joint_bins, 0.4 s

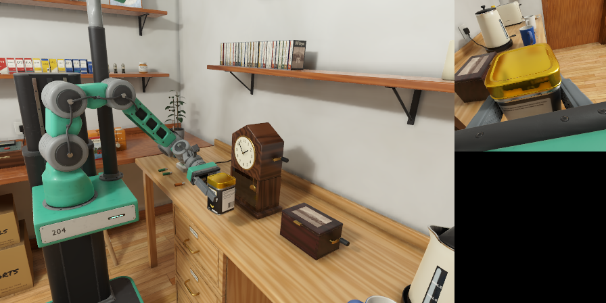R joints -99 8 66 69 77 13 56, 317 431 143, 94 11 -31, 11 -99 0, 73. Torso joints 464. Camera 1061 -54 580, -79 53 -31, 55 84 3

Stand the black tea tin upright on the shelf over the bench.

128 127 127 129 128 128 127 147 149
